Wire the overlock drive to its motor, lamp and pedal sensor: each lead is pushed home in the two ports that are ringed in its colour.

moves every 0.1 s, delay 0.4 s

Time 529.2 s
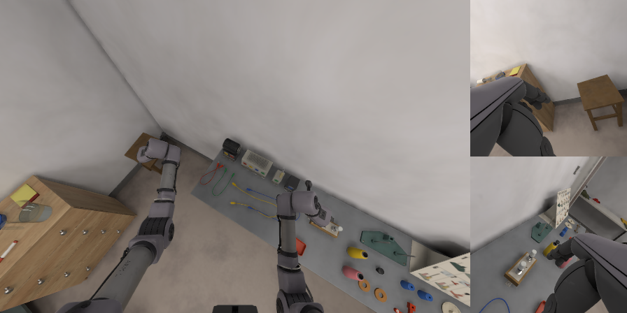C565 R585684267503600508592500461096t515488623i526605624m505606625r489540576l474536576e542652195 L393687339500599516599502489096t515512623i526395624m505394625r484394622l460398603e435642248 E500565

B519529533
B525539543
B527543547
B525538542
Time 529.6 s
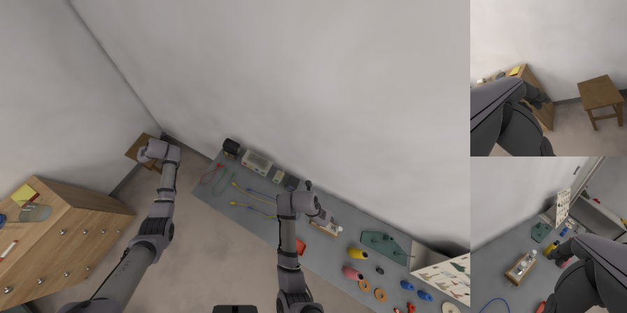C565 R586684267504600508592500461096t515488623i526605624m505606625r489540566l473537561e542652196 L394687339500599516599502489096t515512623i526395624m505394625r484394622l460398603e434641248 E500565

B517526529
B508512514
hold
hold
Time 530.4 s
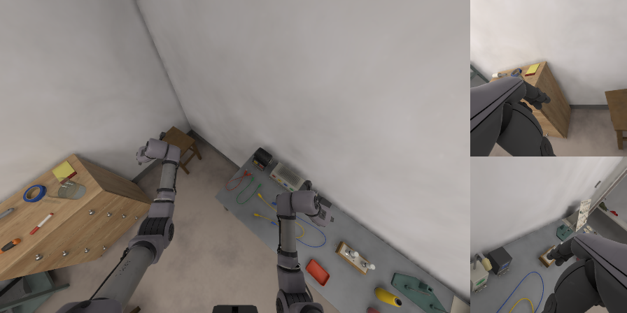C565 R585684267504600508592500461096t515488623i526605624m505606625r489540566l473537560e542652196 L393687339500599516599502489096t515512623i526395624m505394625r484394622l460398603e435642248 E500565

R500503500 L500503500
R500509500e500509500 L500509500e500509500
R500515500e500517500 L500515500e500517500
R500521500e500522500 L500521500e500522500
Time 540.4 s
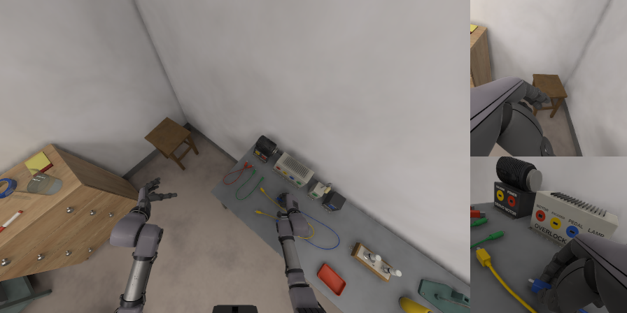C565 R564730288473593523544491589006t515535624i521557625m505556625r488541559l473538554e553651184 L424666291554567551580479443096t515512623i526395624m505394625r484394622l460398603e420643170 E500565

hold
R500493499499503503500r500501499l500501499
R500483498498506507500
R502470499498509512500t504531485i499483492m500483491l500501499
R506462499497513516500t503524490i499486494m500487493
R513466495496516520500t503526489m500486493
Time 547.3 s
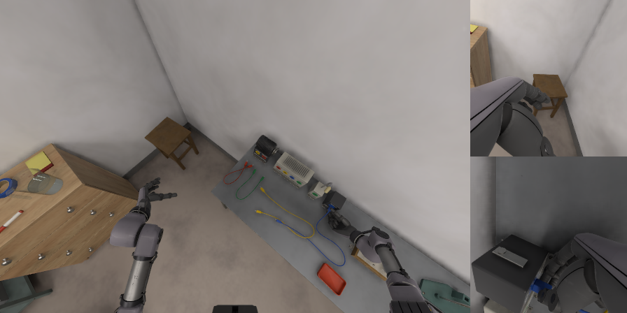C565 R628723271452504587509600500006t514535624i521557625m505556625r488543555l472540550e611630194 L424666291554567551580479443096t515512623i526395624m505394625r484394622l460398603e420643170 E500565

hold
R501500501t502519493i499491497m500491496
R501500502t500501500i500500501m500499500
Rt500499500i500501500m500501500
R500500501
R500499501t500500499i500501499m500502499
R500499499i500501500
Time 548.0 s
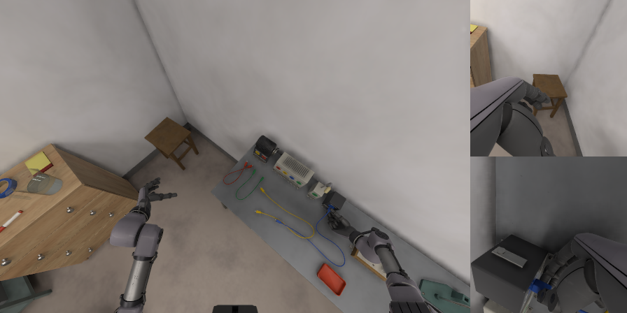C565 R628723271452504587509600500006t515535624i521556625m505555625r488543555l472540550e611631194 L424666291554567551580479443096t515512623i526395624m505394625r484394622l460398603e420643170 E500565

R503499492t500496500i500505500m500507500r500500501
R505498484t500495500i501508500m500511500r500498505l500499504
R503492474t500496501i501508500m500511500r500497506l501498506
R498484468i500504500m500511500r500497507l501498506
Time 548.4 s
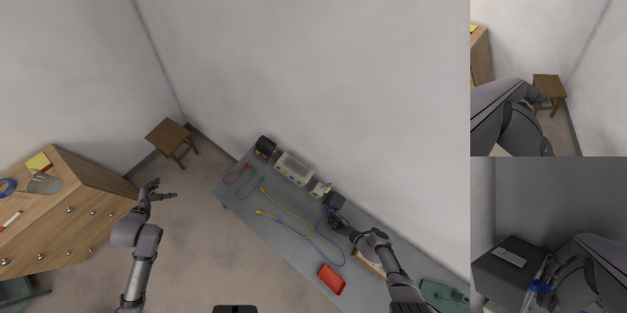C565 R628723271452505587509600500010t515532624i521558625m505556625r488543555l472540550e611630194 L424666291554567551580479443096t515512623i526395624m505394625r484394622l460398603e420643170 E500565

R490475471i500500501m500505500r500499506l500499505
R486471479i500498500m500499500
R486476485m500496501l500500502
R490484490500500501500r500500501
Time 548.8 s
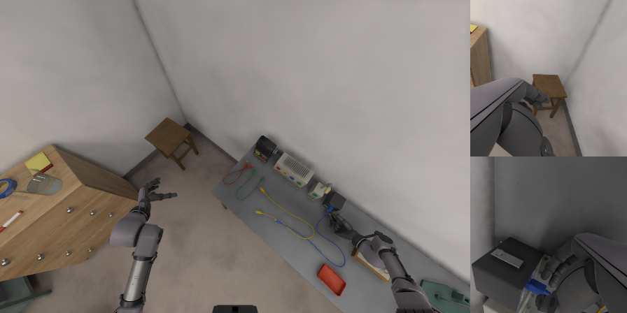C565 R629721266452505588509600500022t515528624i522566625m505564625r488541559l473539554e613628189 L424666291554567551580479443096t515512623i526395624m505394625r484394622l460398603e420643170 E500565

R495491495
hold
hold
hold
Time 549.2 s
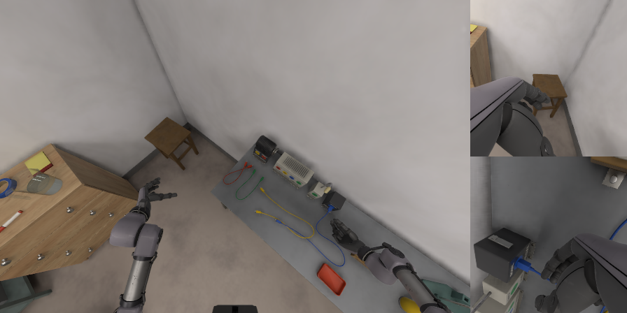C565 R625710256452505588509600500024t514528625i522565625m505567625r489540565l473538559e621613177 L424666291554567551579479443096t515512623i526395624m505394625r484394622l460398603e420643170 E500565

B499500501
B497503509
B491510525
B485517542
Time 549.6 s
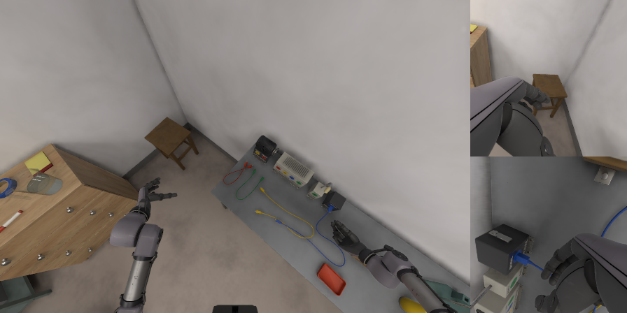C565 R623708255452505588509600500023t514528625i522565625m505566626r489540566l473538559e623610176 L424666291554567551580479443096t515512623i526395624m505394625r484394622l460398603e420643170 E500565

B480522555
B477525564
R500500500 B476526568
B478523563
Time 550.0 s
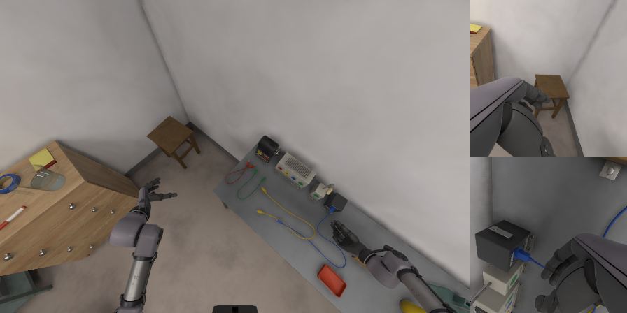C565 R624708255452504588509600500023t514528625i522565625m505566626r489540566l473538559e623611176 L425666291554567551580479443096t515512623i526395624m505394625r484394622l460398603e420643170 E500565

B480520555
B486515540
B492510524
hold
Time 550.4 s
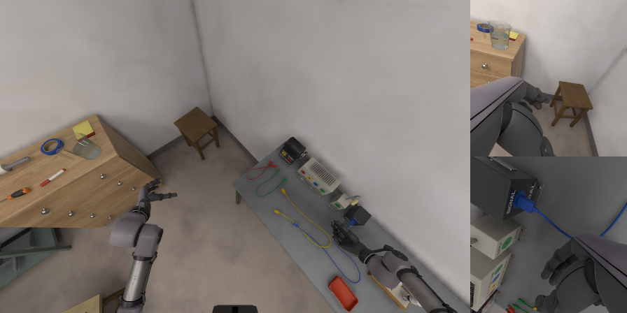C565 R623708255452504588509600500023t514528625i522565625m505566626r489540566l473538559e623611176 L424666291554567551580479443096t515512623i526395624m505394625r484394622l460398603e420643170 E500565

hold
hold
hold
hold
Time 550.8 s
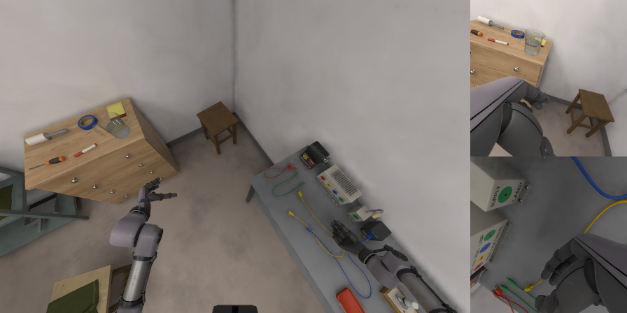C565 R623708255452504588509600500023t514528625i522565625m505565626r489540566l473538559e623611176 L424666290554567551580479443096t515512623i526395624m505394625r484394622l460398603e420643170 E500565

hold
hold
R494500496499496497500t501498500i500503501m500503500
R488499492497490494500
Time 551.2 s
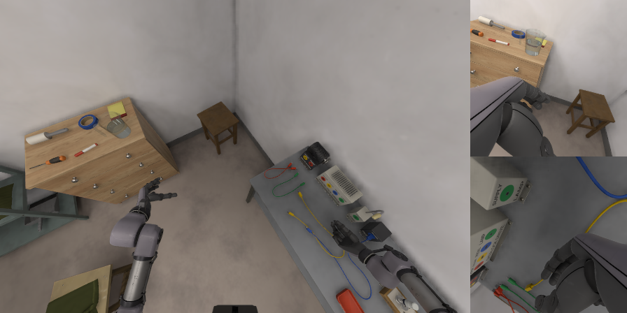C565 R623708255452504588509600500023t514528625i522565625m505565626r489540566l473538559e623611176 L424666291554567551580479443096t515512623i526395624m505394625r484394622l460398603e420643170 E500565

R481499488495484490500t500498500i500503500
R476499486494481488500
R477499487494481487500
R481499491494483487500
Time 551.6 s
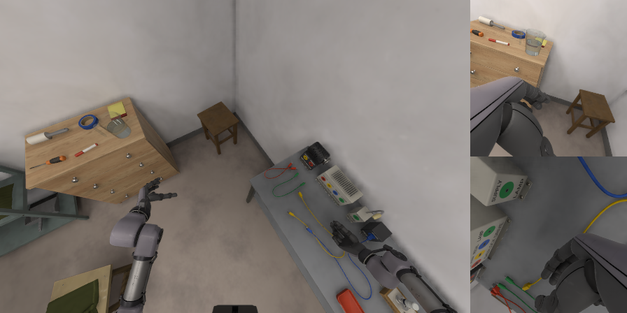C565 R621708254449507586512599499025t515527625i522567626m505567626r489540566l473538559e623610176 L424666291554567551580479443096t515512623i526395624m505394625r484394622l460398603e420643170 E500565

R483498495495484487500
R485498498496485487500
R487498501497487486500
R489498504497488486500
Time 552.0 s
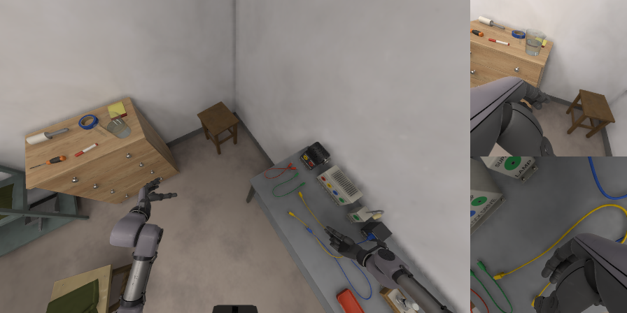C565 R612708248431524568529596496028t515526625i522568625m505568626r489540566l473538559e626604174 L424666291554567551580479443096t515512623i526395624m505394625r484394622l460398603e420643170 E500565

R489499508497487483500
R488499514498484478500
R488498522499484473500
R490498529500486472500
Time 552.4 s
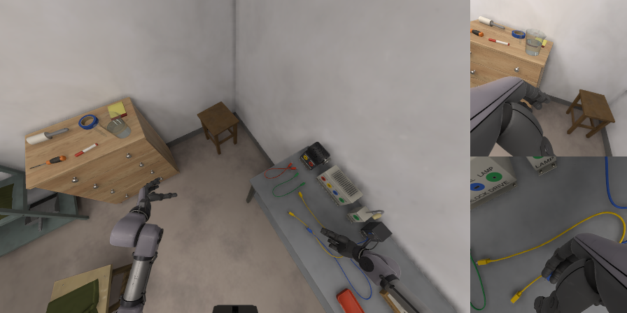C565 R605708247425542551548588498028t515526625i522569625m505568626r489540566l473538559e624603169 L424666291554567551580479443096t515512623i526395624m505394625r484394622l460398603e420643170 E500565

R490500536501488470500
R488505540503489470500
R485510544504490470500
R483516546505492470500
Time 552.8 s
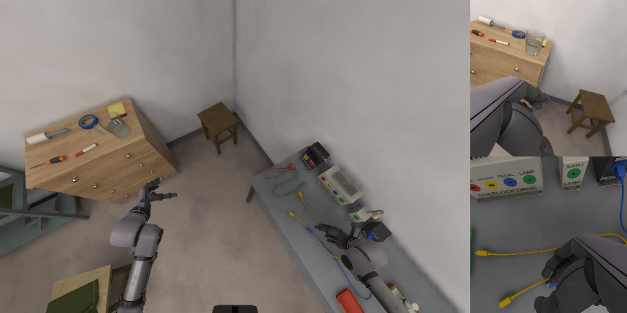C565 R601708253434568533573567509028t515526625i522569625m505568626r489540566l473538559e614614164 L424666291554567551580479443096t515512623i526395624m505394625r484394622l460398603e420643170 E500565

R483518546507493471500
R482519543507494474500
R486517534506495479500
R489513525504496485500
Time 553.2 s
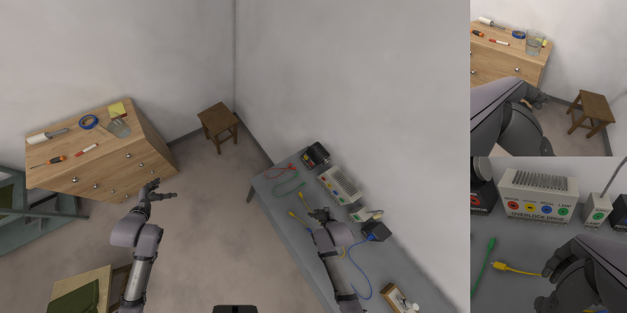C565 R597711270463589528592531523028t515526625i522569625m505568626r489540566l473538559e586639169 L424666291554567551580479443096t515512623i526395624m505394625r484394622l460398603e421643170 E500565

R494508513502497492500
R498504505
hold
hold
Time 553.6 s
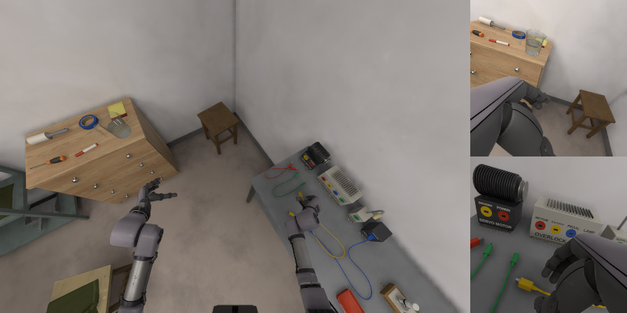C565 R592718286493594534595496531028t515526625i522569625m505568626r489540566l473538559e561651184 L424666291554567551580479443096t515512623i526395624m505394625r484394622l460398603e421643170 E500565

R501501500
R504506505
R508511511
R508516513
R507519510
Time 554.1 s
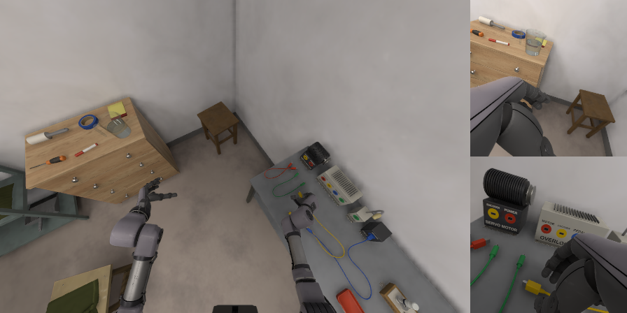C565 R592720289496594535594492533028t515526625i522569625m505568626r489540566l473538559e558651187 L424666291554567551580479443096t515512623i526395624m505394625r484394622l460398603e420643170 E500565

R504519505
R502515501
R500509500
hold
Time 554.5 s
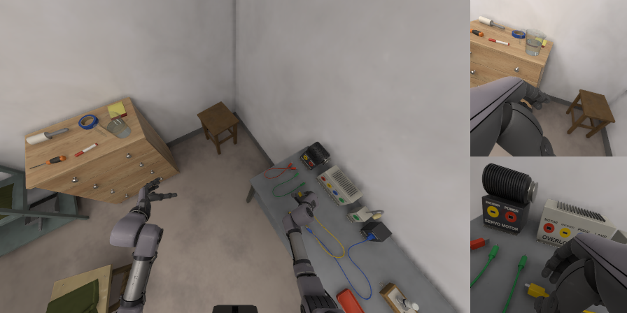C565 R594724292496594535594492533028t515526625i522569625m505568626r489540566l473538559e560652192 L424666291554567551580479443096t515512623i526395624m505394625r484394622l460398603e420643170 E500565

hold
R499502499t500503500i500499500m500498500
Rt500506500i500495500m500494500
hold
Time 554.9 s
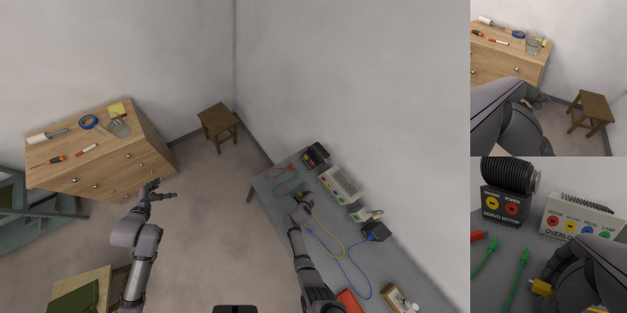C565 R595730294496594535594492533028t515526624i522569625m505568626r489540566l473538559e561653196 L424666291554567551580479443096t515512623i526395624m505394625r484394622l460398603e420643170 E500565

R499502499t500506500i500495500m500494500
R498502499500499500500t500505500i500495500m500494500
Rt500504500i500495500m500494500
R498502498t500505500i500495500m500494500
Rt500505500i500495500m500494500
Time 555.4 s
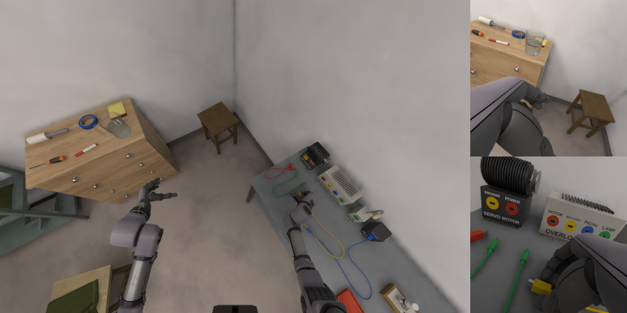C565 R595730294496594535594492533020t515530625i522565625m505565626r489540566l473538559e561653196 L424666291554567551580479443096t515512623i526395624m505394625r484394622l460398603e420643170 E500565

Rt500500499i500499500m500494500
Rt501508497i500496498m500495498
Rt503523490i499489495m500489494r500501498l500500498
Rt505535483i499483493m500484491r500500497
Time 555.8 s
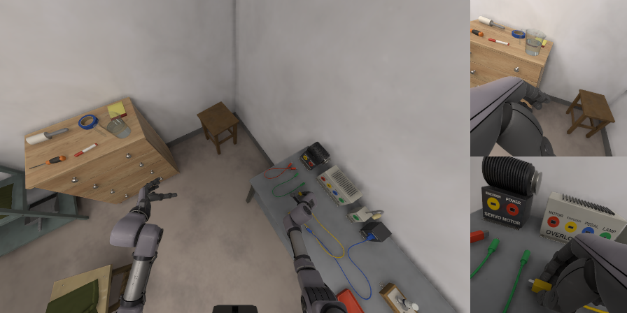C565 R595730294496594535594491534011t515534625i522560626m505560626r489540566l473538559e561653196 L424666291554567551580479443096t515512623i526395624m505394625r484394622l460398603e420643170 E500565

Rt505537481i499482492m500483490l500500497
Rr500500497
Rt505535482i498481492m500483491r500500497l500500498
Rl500500498
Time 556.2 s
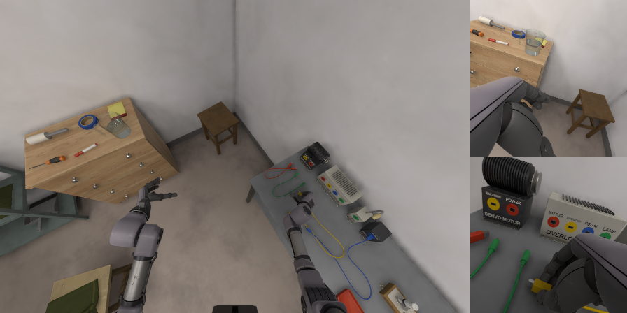C565 R595730294496594535594491534008t515535624i521558625m505558625r489540565l473538559e561653196 L424666291554567551580479443096t515512623i526395624m505394625r484394622l460398603e420643170 E500565

R499500499500501501500r500500497l500500498
R500492498501503504500
R501482498503505508500t505532485i499483493m500485492r500501497l500501498
R504471499505509513500t504525489i499487494m500488494l500501498
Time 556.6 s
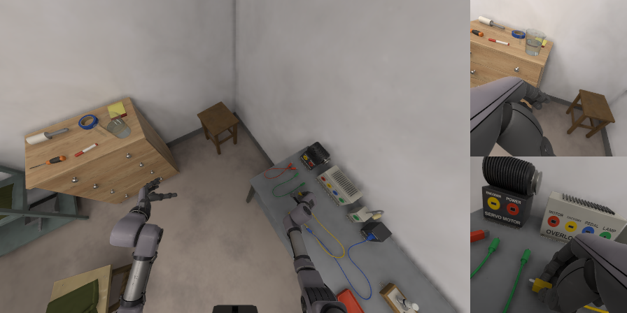C565 R595730294496594535594491534006t514537624i521558625m505558625r489540561l473538556e561653196 L424666291554567551580479443096t515512623i526395624m505394625r484394622l460398603e420643170 E500565

R506466500506513518500r500501498
R509473500507515522500t504527488i499485494m500487493r500501499l500501498
R513483500508517524500r500501499
R517491499509517525500t504530486i499483494m500485493r500502499l500501499
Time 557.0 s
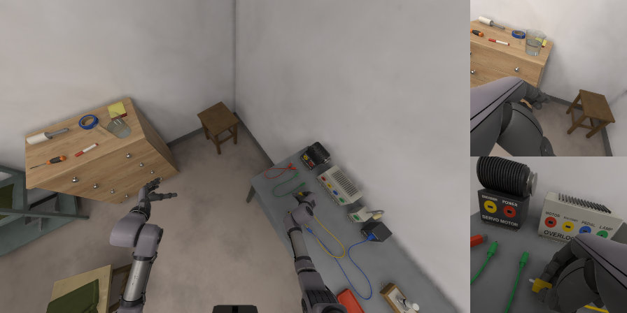C565 R595726293492593537595496530006t514537624i521558625m505558625r489540558l473538554e562652194 L424666291554567551580479443096t515512623i526395624m505394625r484394622l460398603e420643170 E500565

R518495499509517525500t504525490i499486495m500488494
R518499499508517525500l500501500
R517501500508517525500
R518503500509517525500t504527488i499485494m500487493
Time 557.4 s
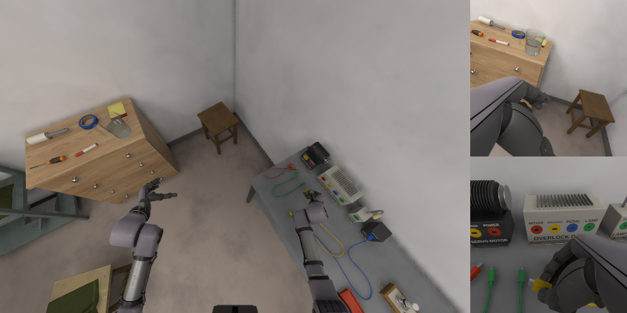C565 R598715293475583550597523510007t515537624i521559625m505558625r488542556l472539551e569650189 L424666291554567551580479443096t515512623i526395624m505394625r484394622l460398603e420643170 E500565

R518504499509517525500t504530485i499483493m500485492
R518505499508517525500t505533483i499482492m500484491
R518505500508518526500t504530486i499483493m500485493
R518506501508518525500t505533484i498481492m500484492
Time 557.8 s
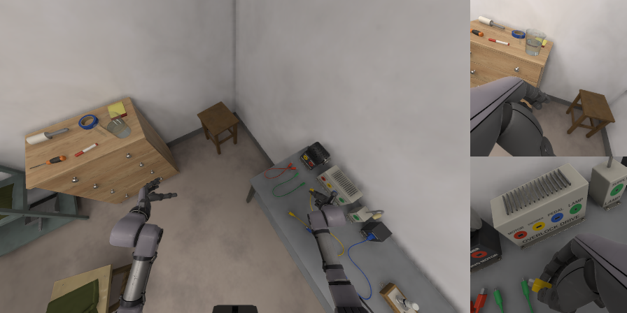C565 R605713294463563569582557492007t515537624i521558625m505558625r488543556l472540551e583646186 L424666291554567551580479443096t515512623i526395624m505394625r484394622l460398603e420643170 E500565

R517508501508517524500t505534482i498481491m500483491
R518510502509517525500t505531485i499482493m500484492
R518512504508515523500t506534482i498481492m500483491
R518516506506512519500
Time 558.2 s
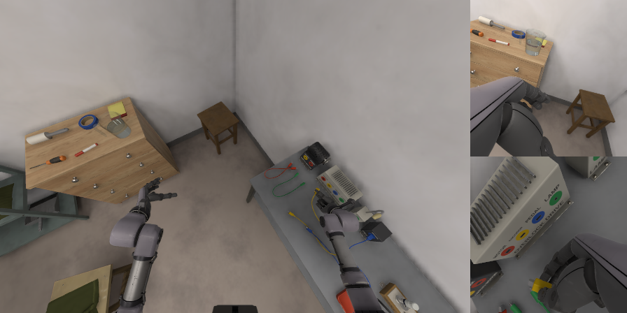C565 R613714294464538585551584484006t515537624i521558625m505558625r488543556l472540551e593642186 L424666291554567551580479443096t515512623i526395624m505394625r484394622l460398603e420643170 E500565

R517518509504509513500i498480491
R515512509502505507500
R512505507500502503500
R507502504t505531485i499482492m500484492
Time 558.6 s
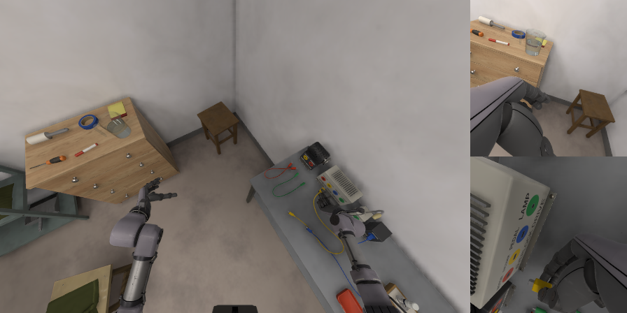C565 R621718296477515596516598488006t514537624i521558625m505558625r488543556l472540551e599639190 L424666291554567551580479443096t515512623i526395624m505394625r484394622l460398603e420643170 E500565

Rt504524490i499486494m500488494
R500500500
hold
hold
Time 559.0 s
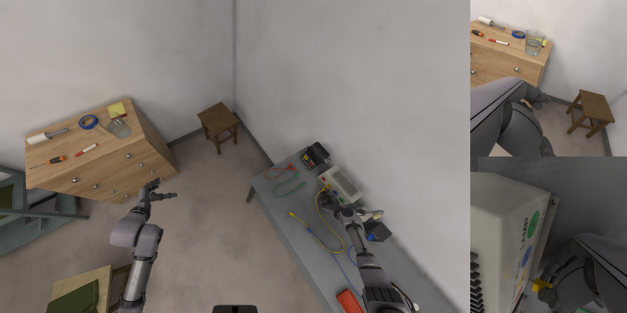C565 R628722299484508598503600492006t515538624i521559625m505558625r488543556l472540551e601639200 L424666291554567551580479443096t515512623i526395624m505394625r484394622l460398603e420643170 E500565

hold
R501500501501500500500
R503500502502501500500
R504500503
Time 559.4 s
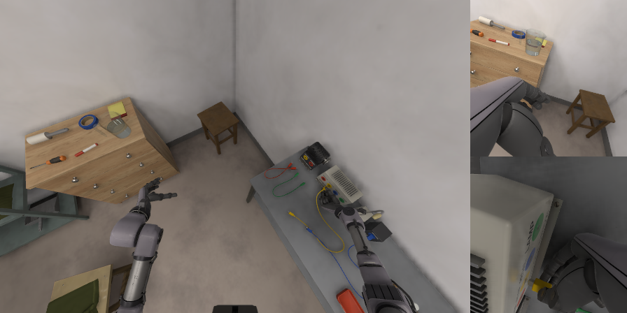C565 R629722300484509598502600491007t515537624i521558625m505558625r488543556l472540551e601639201 L424666291554567551580479443096t515512623i526395624m505394625r484394622l460398603e420643170 E500565

R504499503
R505499503
R505498503t504527488i499485494m500487494
R504498504t505530485i499483493m500485492
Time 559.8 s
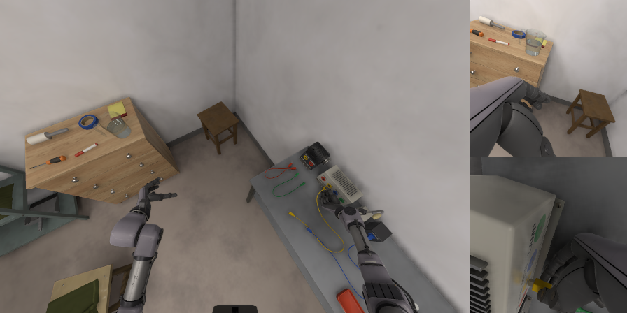C565 R629722300485507599502600493007t515537624i521558625m505558625r488543556l472540551e601639202 L424666291554567551580479443096t515512623i526395624m505394625r484394622l460398603e420643170 E500565

Rt506533483i499482492m500484491
Rt507535482i498481492m500483491
hold
R504498503
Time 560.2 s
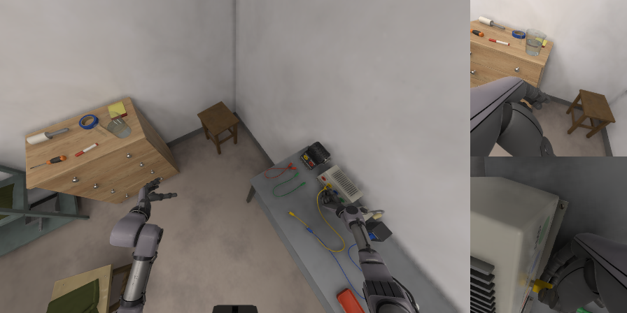C565 R630722301485508599502600493007t514537624i521558625m505558625r488543556l472540551e602638203 L424666291554567551580479443096t515512623i526395624m505394625r484394622l460398603e420643170 E500565

R506497505
R508495507
R511494509
R512494510
R511495509
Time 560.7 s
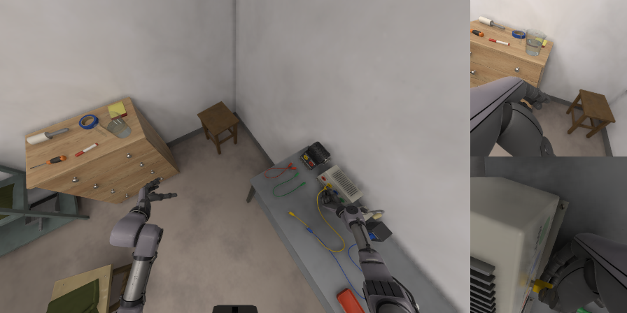C565 R631722301484508598502600493006t513537624i521558625m505558625r488543556l472540551e602638204 L424666291554567551580479443096t515512623i526395624m505394625r484394622l460398603e420643170 E500565

hold
hold
R509494506
R509493506
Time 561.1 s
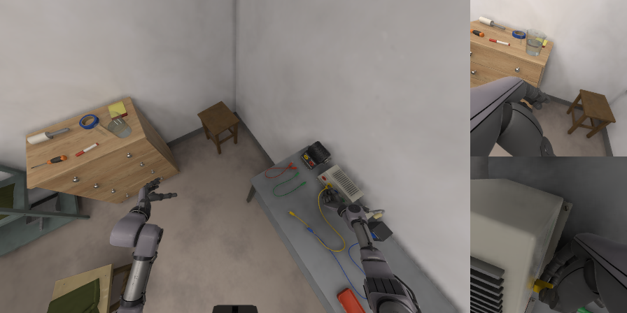C565 R632722301484508598501600492006t513537624i521558625m505558625r488543556l472540551e603638206 L424666290554567551580479443096t515512623i526395624m505394625r484394622l460398603e420643171 E500565

R508492507
R508493508t509534482i498480491
R507495509
R504497506
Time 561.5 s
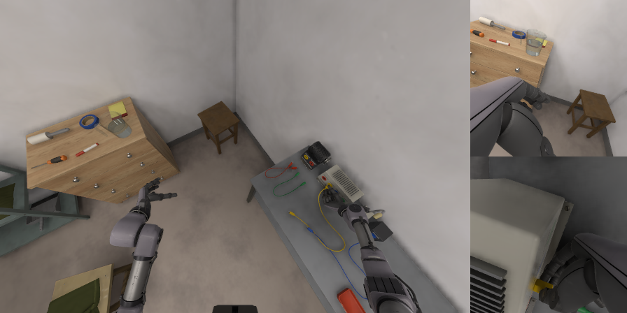C565 R632722302484508598501600492006t513537624i521558625m505559625r488543556l472540551e603638206 L424666290554567551580479443096t515512623i526395624m505394625r484394622l460398603e421643170 E500565

R502499502
R500500501
R499501500
hold
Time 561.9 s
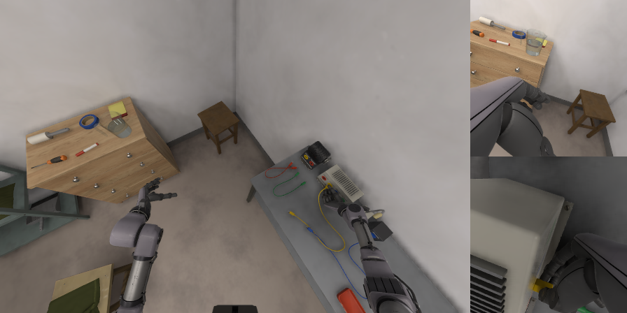C565 R632722302484508598501600492006t514538624i521558625m505559625r488543556l472540551e603638206 L424666290554567551580479443096t515512623i526395624m505394625r484394622l460398603e420643171 E500565

R499500500
hold
Rt506532484i499482491m500485492
Rt505524490i499486495m500489495
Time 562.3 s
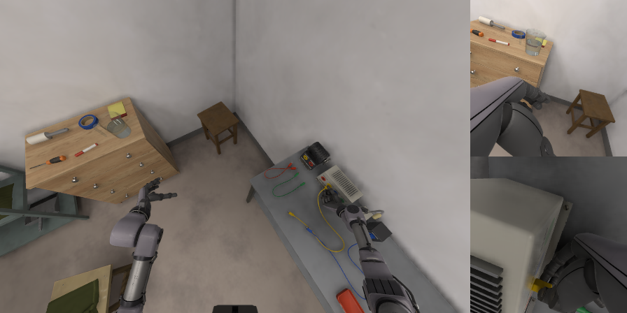C565 R631722301485507599502600493006t515537624i521558625m505558625r488543556l472540551e602638204 L424666291554567551580479443096t515512623i526395624m505394625r484394622l460398603e420643170 E500565

R501500501t502509497i500495498m500496498
R502500502t500499500i500500501m500501500
R501500502i500501500
R500500501i500501500m500501500
Rt501500500i500501500m500501500
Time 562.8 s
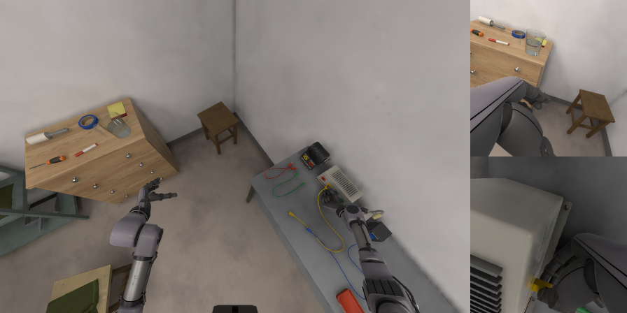C565 R631722301485507599502600493007t515537624i521558625m505558625r488543556l472540551e602638204 L424666291554567551580479443096t515512623i526395624m505394625r484394622l460398603e420643170 E500565

R500500499t501498500i500503500m500503500
R499499492t501493500i501507500m500508500r500499503l500499502
R498498484t500493500m500509500r500497506l501498505
R494493476t500496500i500503500m500508500r500497506l501497505
R488485472m500507500r500498506l500498506
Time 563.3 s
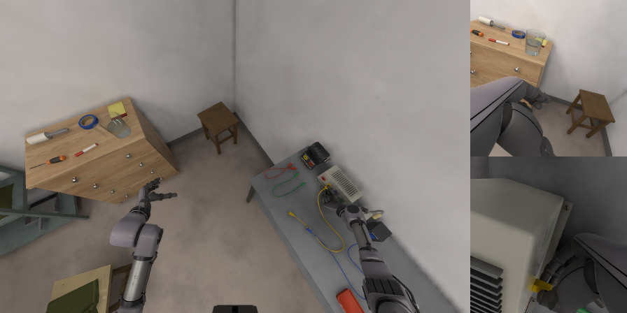C565 R632722301485507599502600493011t515534624i522560626m505560625r488543556l472540551e602638205 L424666291554567551580479443096t515512623i526395624m505394625r484394622l460398603e420643170 E500565

R482476477m500501500r500500505
R478470484m500497500r500500504l500500503
R481474491
R487482495m500497500
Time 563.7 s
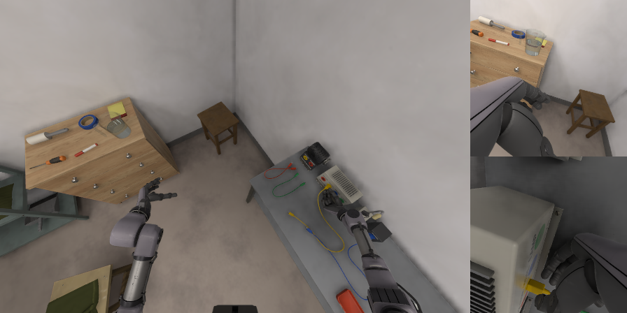C565 R630721296485508599502600493024t515528624i522566626m505567625r489541561l473538555e604637197 L424666291554567551580479443096t515512623i526395624m505394625r484394622l460398603e420643170 E500565

R494490498
hold
hold
hold
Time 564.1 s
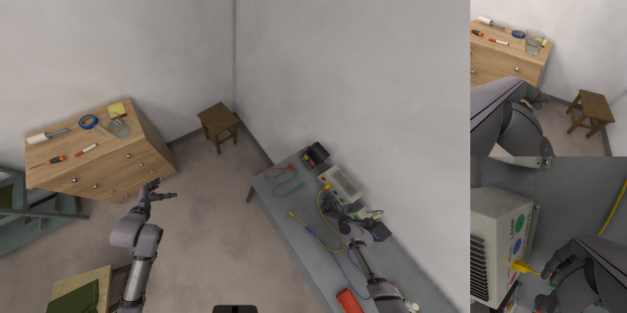C565 R623710288485508599502600492023t515528624i522566626m505567625r489540566l473537559e605632181 L424666291554567551580479443096t515512623i526395624m505394625r484394622l460398603e420643170 E500565

R496499498500497497500t500497500i500503500m500503501
R492498495499493493500
R487498491498490488500
R483497489498487485500m500501500
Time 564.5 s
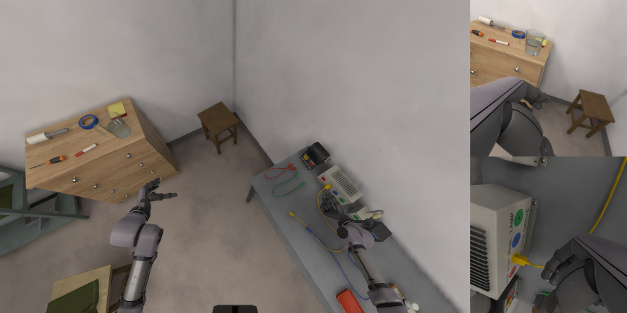C565 R621708288485508599502600493023t515528624i522565626m505566625r489540566l473537559e605631178 L424666291554567551580479443096t515512623i526395624m505394625r484394622l460398603e420643170 E500565

R479496488498484482500
R479495488497483481500
R480495489498484482500
R482496490498486484500
